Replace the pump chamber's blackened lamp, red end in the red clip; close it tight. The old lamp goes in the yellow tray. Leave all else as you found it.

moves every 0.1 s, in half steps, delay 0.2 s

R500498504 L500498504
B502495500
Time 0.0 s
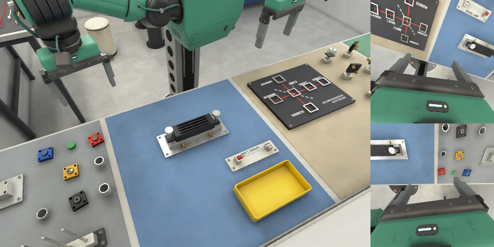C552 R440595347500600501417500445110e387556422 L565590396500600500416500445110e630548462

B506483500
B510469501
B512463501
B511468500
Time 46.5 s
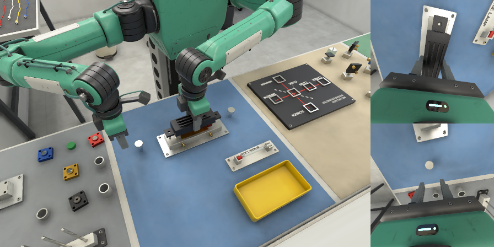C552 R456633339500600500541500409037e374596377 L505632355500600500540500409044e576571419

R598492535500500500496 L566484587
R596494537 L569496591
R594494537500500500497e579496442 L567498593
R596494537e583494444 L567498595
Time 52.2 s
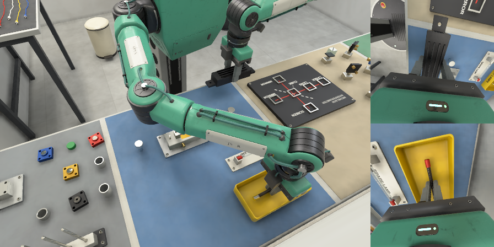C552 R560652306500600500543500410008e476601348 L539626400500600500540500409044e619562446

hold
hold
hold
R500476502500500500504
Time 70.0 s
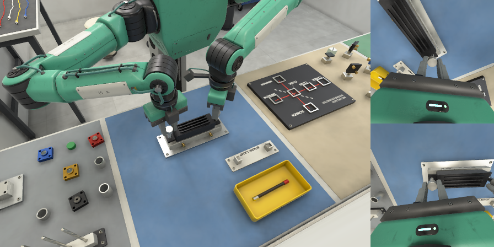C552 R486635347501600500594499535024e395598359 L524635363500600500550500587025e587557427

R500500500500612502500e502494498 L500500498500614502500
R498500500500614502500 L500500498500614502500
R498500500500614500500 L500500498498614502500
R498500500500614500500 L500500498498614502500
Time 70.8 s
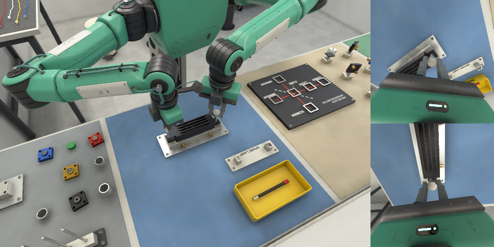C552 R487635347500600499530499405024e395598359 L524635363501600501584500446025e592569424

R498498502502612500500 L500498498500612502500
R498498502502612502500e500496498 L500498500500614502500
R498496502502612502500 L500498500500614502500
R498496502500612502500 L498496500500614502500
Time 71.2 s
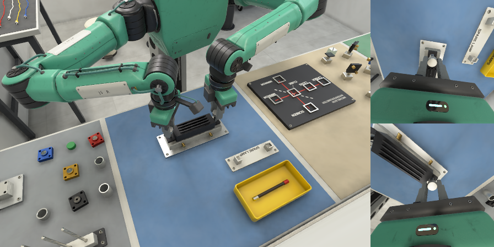C552 R487635347500600500452500412024e395597359 L524635363500600500519500402025e593573424

R498496504500612500500 L498496500500612502500e500512498
R498496504500614500500e500494498 L498496500500614502500
R498496504500612502500 L498496500500614502500
R498494504502612502500 L500494500500614502500
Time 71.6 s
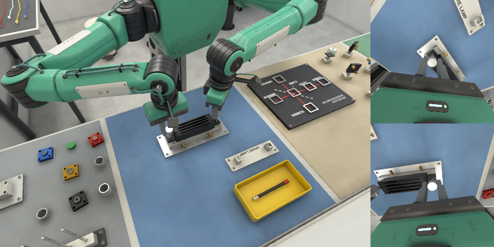C552 R486635347500600500401500485024e395597359 L524635363500600500434500425025e594576424

R498494504502612500500 L500494500500612502500
R498494504500614500500 L500494500498614500500
R498494504500612500500e500494498 L500494500498614500500
R500494504500604500500 L500494500498606502500
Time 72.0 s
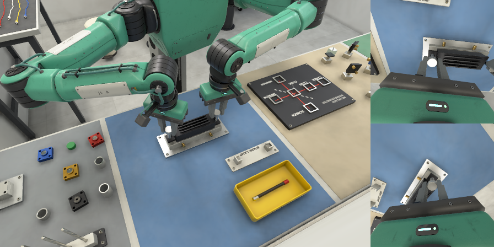C552 R486635347500600500415500553024e395597359 L524635363500600501401500486025e594580423

R500494504500568502500 L500494500500570502500
hold
R500494502500504500500 L500494500498506500500
hold
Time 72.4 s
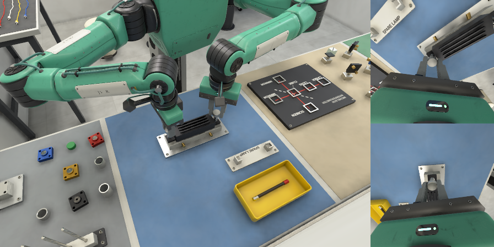C552 R486636347500600500451500587024e395596359 L524635363500600501407500536025e595581423

R500498504 L500498504500500500500
hold
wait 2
R500496502500480500510 L500496502498482500510
R500494502500458500507 L500494500498458500507
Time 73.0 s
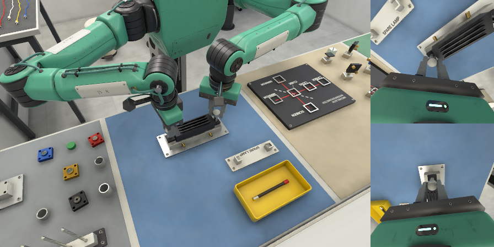C552 R486636347500600500451500587024e395596359 L524635363500600501407500536025e595581423

R500494504500426500500 L500494500498426500500
R500496504500400500500 L500496502500400500500
R500498502500386500500 L500498504500386500500
R500498502500384500500e502498498 L500498504500384500500
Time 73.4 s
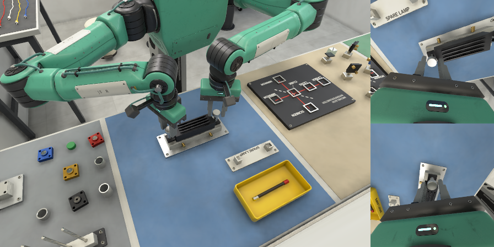C552 R486635347500600500416500554031e395597359 L524635362500600500401500489032e595580423

R500498502500384500500 L500498502500384500500
R500498502498384500500 L500498502500384500500
R500498502498386500500 L500498502498384500500
R500498504500384500500 L500498504498384500500e494482500
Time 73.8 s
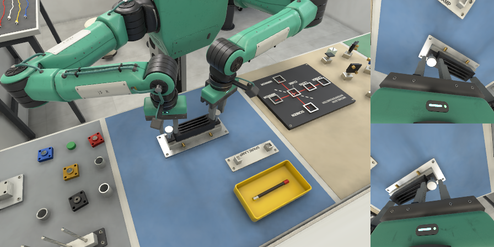C552 R486635347500600500404500474031e395597359 L524635362500600500442500418032e594577423

R502498504500382500500 L502498504500384500500
R502498502500384500500e502498498 L502498502500384500500
R500498502500384500500 L500498502500382500500
R500498502500384498500 L500500502500384498500
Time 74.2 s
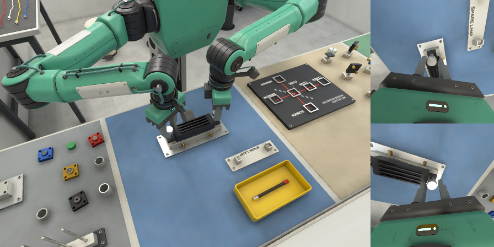C552 R486635347500600500455500411031e396597359 L524635362500600500522500402032e594573424

R500500504500384498500 L500498504500384498500e490476502
R500498502498384500500 L500498504498384500500
R500498504498384500500 L500498502498384500500
R502498504500384500500e504500498 L502498502500384500500
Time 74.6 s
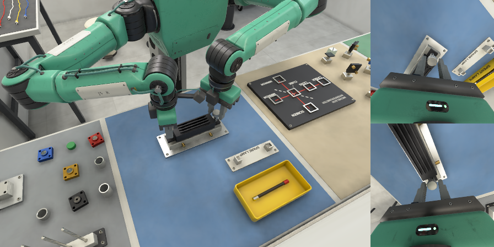C552 R486635347500600500536500407031e395598359 L523635362500600500587500451032e592568425

R502498502500384500500 L500498502500384500500
R500498502498384500500 L502498504500384498500
R500498504498382498500 L500498504498384498500
R500498504500384498500e500500500 L500498502498384500500e482470505
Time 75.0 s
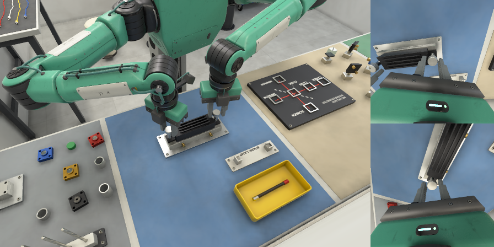C552 R486635347500600500593500464031e396598359 L524635362500600500595500532032e590564425

R500498502500384500500 L500498502500384500500
R500498502500386500500 L500498504500386500500
R502498502500384500500 L500498504500384498500
R500498502500392500500e504500498 L502498502500392500500
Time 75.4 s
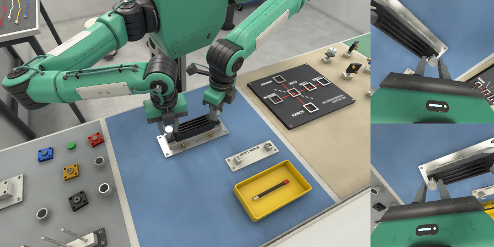C552 R486636347500600500589500545031e396599359 L523635362500600500540500592032e587557427

R500498502498430500500 L500498502500430500500
R500498502498472498500 L500498502500472500500
hold
R500498504500500500500
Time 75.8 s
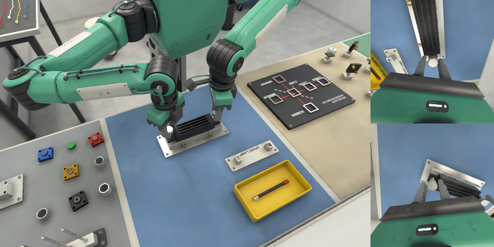C552 R486636347500600500555500584031e396599359 L524635362500600500489500599032e584553428

R500498504500504500489 L500498504500504500489
R500498504500520500500 L502498504500520500500
R500498502500542500500 L502498502498542500500
R500498502500574500500 L502498500498574500500
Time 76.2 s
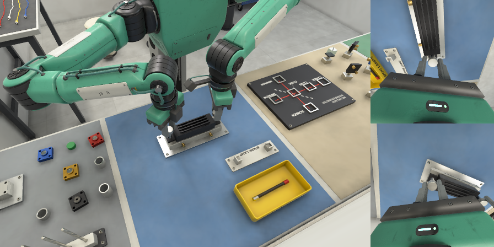C552 R486636347500600500559500581024e395599359 L523635363500600501495499600025e585554428

R500498502500600500500 L502498500498600500500
R500498502502612500500e500494500 L502498500500614502500
R500498502502616502500 L502498498500618502500
R500498502500616502500 L502498498500616502500
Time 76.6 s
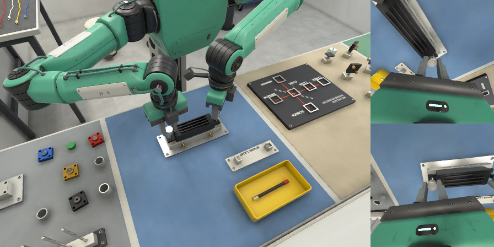C552 R486636347500600500596500529024e395599359 L523635363500600501555499583025e588559427

R500498502500616500500 L502498498498616500500
R500498502500616500500 L502498498498618502500
R500498502500616502500e502496498 L500498498498618502500
R500498502500616502500 L500498498498618502500
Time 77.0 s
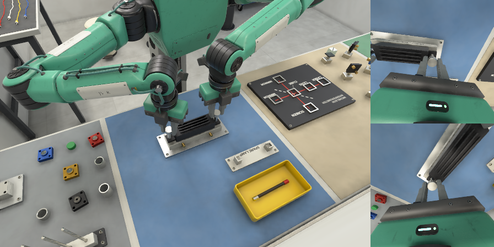C552 R486636347500600500586500448024e395599359 L524635363500600501599499515025e591565425

R498498502500616500500 L500498498498618502500
R498498502500614500500 L500498498498616502500
R498498502502616502500e502496498 L500498498500616502500
R498498502502616502500 L500498498500618502500
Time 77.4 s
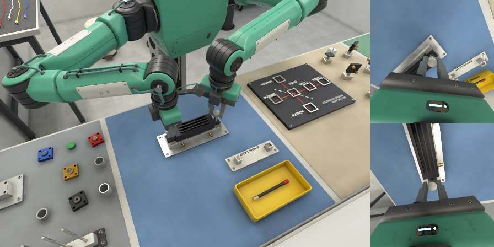C552 R487636347500600499519499402024e395598359 L524635363501600500577500437025e593570424

R498498502502616502500 L498498498500618502500
R498498504500616500500 L498498498500618502500e502518498
R498498504500616500500e500496500 L498498500500618502500
R498498504502616500500 L498498500500616502500
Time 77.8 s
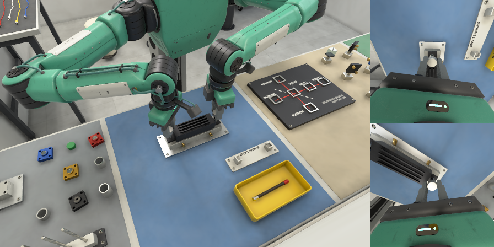C552 R486636347500600499432500427024e395598359 L524635363501600500494500400025e593574424

R498498504502616502500 L498498500500616502500
R498498504502616502500 L498498500500618502500
R500498504502614500500 L498498500500618502500
R500498504500616500500e502494498 L498498500500620502500
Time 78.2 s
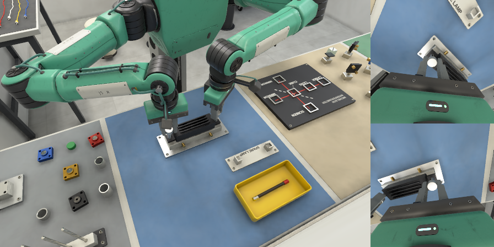C552 R486636347500600500400500501024e395597359 L524635363500600500422500437025e594577423

R500498504500616500500 L498498500500618502500
R500498504500618500500 L500498502500618502500
R500498504502608500500 L500498502500610502500
R500498504502570500500 L500498502500572500500
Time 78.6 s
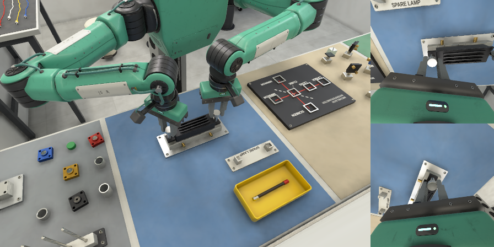C552 R486636347500600500427500568024e395597359 L524635363500600500400500505025e595581423

hold
hold
R500498504500500500500
hold
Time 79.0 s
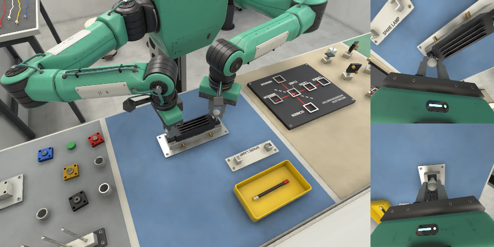C552 R486636347501600500451500587024e395597359 L524635363500600500407500536025e595582423

hold
R500498504500482502510 L500498502498482500510
R500498504500458500507 L500498502498458500507
R500498502500426500500e502494498 L500498502500426500500
R500496502500400500500 L500498502500400500500
R500496502500386500500 L500498502498386500500e496486500
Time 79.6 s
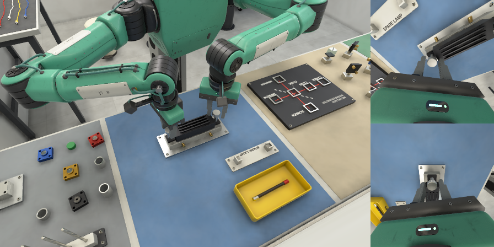C552 R486636347500600500428500570031e395597359 L524635362500600500400500508032e595581423

R502498504500384500500 L502498504498384500500
R502498504500384500500 L500498504500384500500
R500496502500384500500 L500500504500384500500
R500498502500384500500 L500498502498384500500
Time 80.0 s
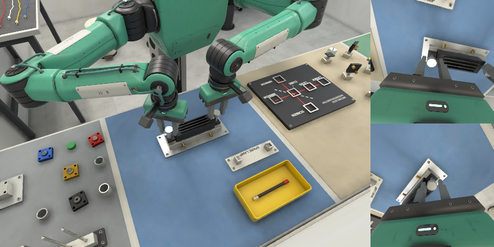C552 R486636347500600500400500505031e396597359 L524635362500600500420500440032e594578423

R500498502500384498500e500498500 L502496504498384500500e496480502
R500498504498386498500 L500498504500386500500
R500496504498384500500 L500498504500384500500
R500498504500382500500 L500498504500384500500
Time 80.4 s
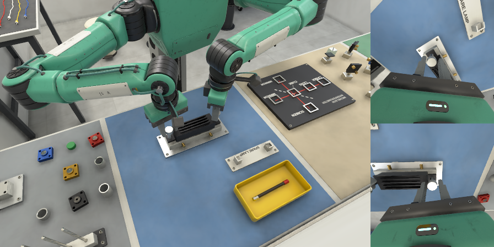C552 R486636347500600500429500429031e395597359 L524635362500600500490500400032e594575424

R502498502500382500500 L502498502498384500500
R500498502500384500500e504500498 L502498502498384500500
R500498504498386500500 L500498504500384498500e490476502
R500496502498384498500 L500498504500382500500
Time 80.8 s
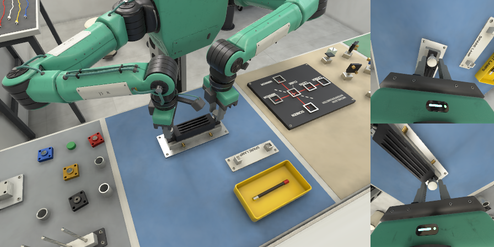C552 R486636347500600500516500401031e396598359 L524635362500600500574500433032e593571425

R500496502500384500500 L500496504498384500500
R500498504500384500500 L500500504500386500500
R502498504500384500500 L502498502500386500500
R500498504500384500500 L500498502500384500500
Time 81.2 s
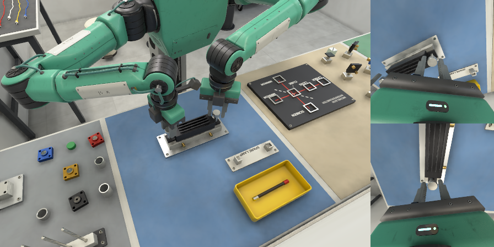C552 R486636347500600500578500437031e396598359 L524635363500600500600500501032e592566425

R502498502498384498500 L500498504500382498500
R502498502498384498500e500498500 L500498504500384498500e480468505
R500498504500386500500 L500498504500386500500
R500496504500384500500 L500498504498384500500
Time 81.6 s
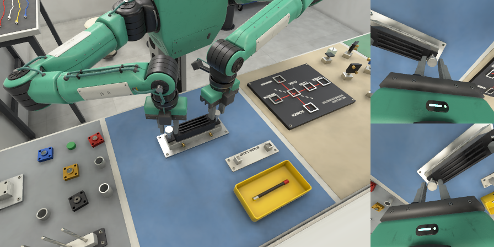C552 R487636347500600500599500515031e396599359 L524636363500600500567500575032e589560426

R500498504500392500500 L502498502500392500500
R500498502500430500500 L502498502500430500500
hold
R502498502500496500500 L500498504500496500500
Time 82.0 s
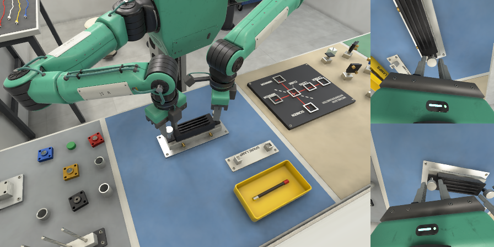C552 R486636348500600500557500582031e396599359 L524636363500600500491500600032e586554428

hold
R500498504500504500489 L500498504500504500489
R498498502500520500500 L500498504500520500500
R500498502500540500500 L500498502500540500500
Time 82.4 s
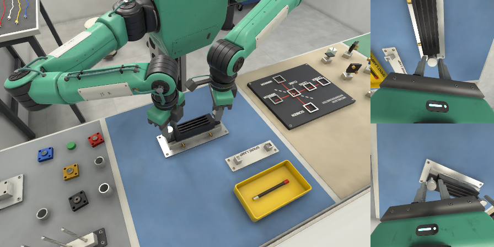C552 R487636348500600500555500583031e396599359 L524636363500600500489500599032e586554428

R502498506500572500500e498494500 L500498504500572500500
R500498506500600500500 L500498504500600500500
R500498506500614500500 L500498504500614500500
R500498506500618500500 L500496504500618502500
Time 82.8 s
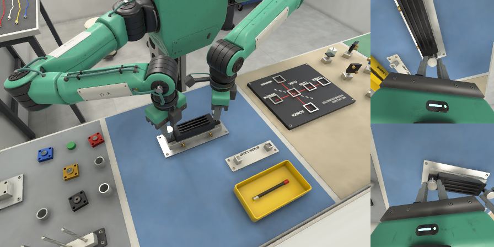C552 R486636347500600500587500549024e396598359 L524636363500600500537500593025e588558427

R500498504500618500500 L500496504500616502500
R500498504500616500500e502496498 L500496504500616500500e508522496
R500498504500616500500 L500496504500614500500
R500498504500616500500 L500496504500616500500
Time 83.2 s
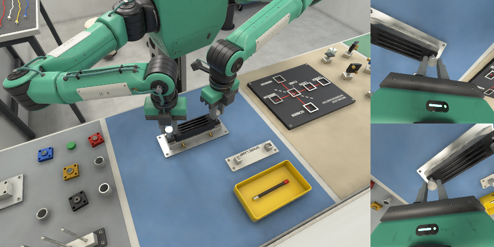C552 R486636347500600500597500477024e395598359 L524636362500600500590500544025e591563426

R500498504502616502500 L500496504502616500500
R500498504502614500500e502496498 L500496504502616500500e502522494
R500498504500616500500 L500496504502616502500e506532494
R500498504500618502500 L500496504500616502500
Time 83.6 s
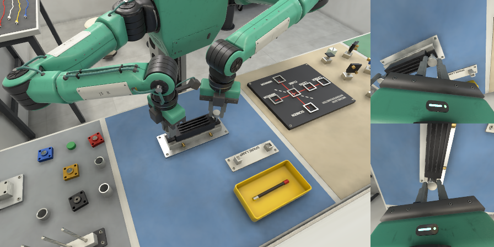C552 R486636347500600500540500408024e395598359 L524636363501600500589499454025e592568425

R500498504500618502500 L502496504500616502500
R500498504500616500500 L502496502500618502500
R500498504500616500500e498496500 L502496502500616500500
R500498504500618500500 L502496502500616500500
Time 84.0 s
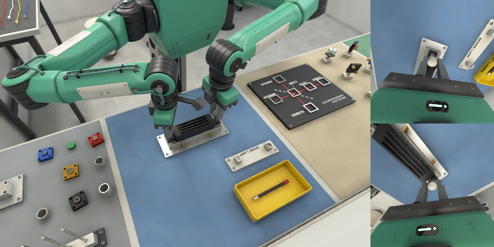C552 R486636347500600500458500409024e396598359 L524636363500600500525500403025e594574424

R500498504502618500500 L502496502500616500500
R500498504502616500500 L502496502500616500500
R500498502500616500500e502496498 L502496500500618500500
R500498502500614500500 L502496500500616500500
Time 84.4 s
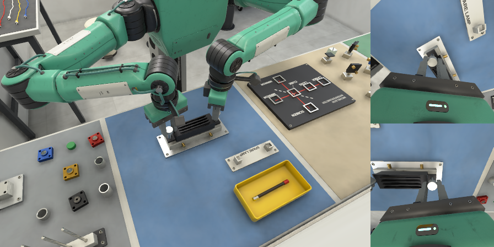C552 R486636347500600500408500461024e395598359 L524636363500600500454500411025e595578423

R500498502500614500500 L502496500500614500500
R500498502500616500500 L500496500500616500500
R500498502500616500500 L500496500500614500500
R500498502500610500500e500494500 L500496500500608500500e498504498
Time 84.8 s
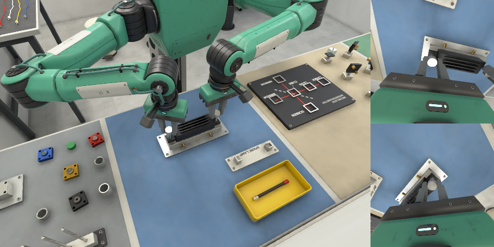C552 R486636347500600500409500542024e395597359 L524636363500600500403500475025e595582423

R500498502502570500500 L500496500500570500500
R500498502502526500500 L500496500500528500500
hold
hold
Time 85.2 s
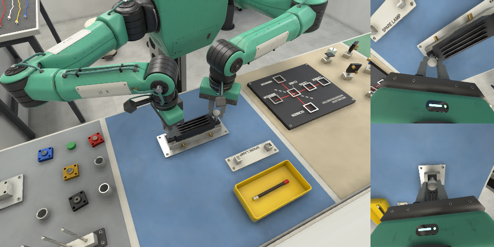C552 R486636347500600500450500587024e395596359 L524636363500600500407500536025e595582423

L500498502500500500500
hold
hold
hold
L500498502500500500500
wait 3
R500498502500498500510 L500498502500496500510
R500498502500482500507 L500498500498478500507
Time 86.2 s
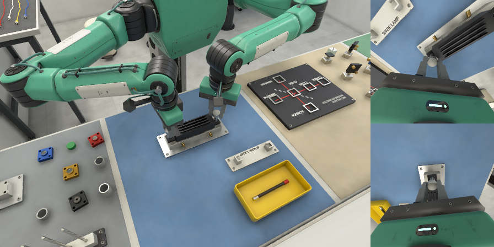C552 R486636347500600500451500587025e395596359 L524636363500600501407500537025e595582423

R500498502500458500500 L500496500498458500500
R500498504500426500500 L500496502500428500500
R500496504498402500500 L500496502500400500500
R500498504498388500500 L500498502500386500500
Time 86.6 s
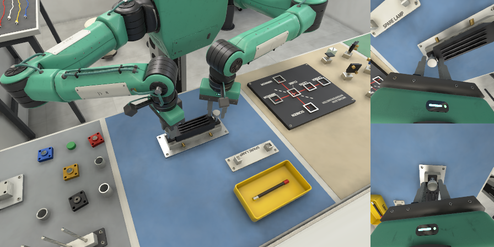C552 R486636347500600501428500569031e395597359 L524636362500600500400500508032e595581423

R500498504500384500500e504498498 L500498504498384500500
R502498504500384500500 L500498504498386500500
R502496502498386500500 L500498504500386500500
R500498504498384500500 L500498504500384500500
